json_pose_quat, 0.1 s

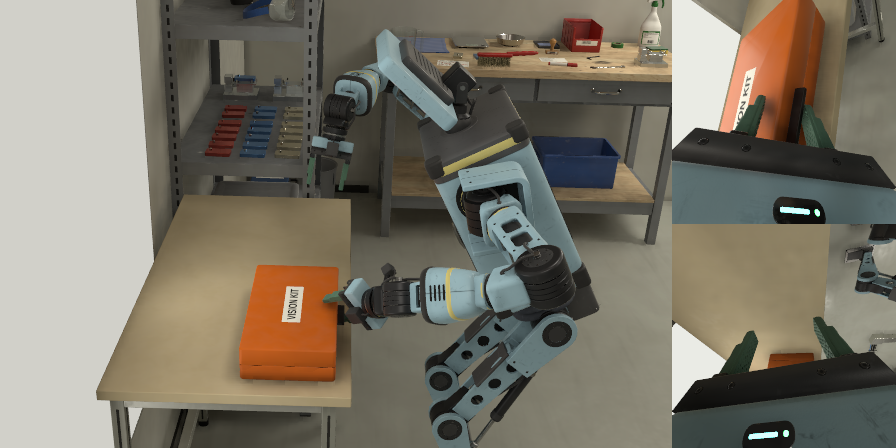R 445 -159 165, 16 31 -94, -99 -1 -17, 78. L 399 349 66, 63 -61 -48, -60 0 -80, 51. Base. Camera 379 2057 1052, 1 -91 -41, -100 -3 3
{"right": {"position": [0.445, -0.159, 0.165], "rotation": [0.168, -0.710, 0.682, 0.052], "gripper": 0.078}, "left": {"position": [0.399, 0.349, 0.066], "rotation": [0.095, -0.498, 0.700, -0.502], "gripper": 0.051}, "base": [0.000, 0.000, 0.000]}

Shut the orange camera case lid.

{"right": {"position": [0.446, -0.159, 0.164]}, "left": {"position": [0.400, 0.349, 0.060], "rotation": [0.091, -0.502, 0.701, -0.499], "gripper": 0.050}}
